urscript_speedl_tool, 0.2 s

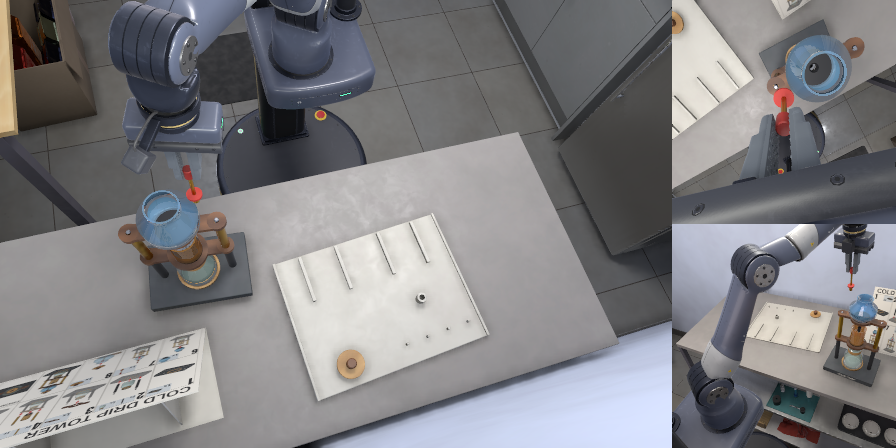R -154 620 325, -3 99 -10, -100 -4 -3, 13. Base. Camera 1103, 8 92 37, 100 -9 0

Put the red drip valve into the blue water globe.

speedl(in_tool([-0.010, 0.160, -0.074, -0.03, 0.03, 0.24]), a=5)
rq_move(255)
set_base([0.000, 0.000, 0.00])
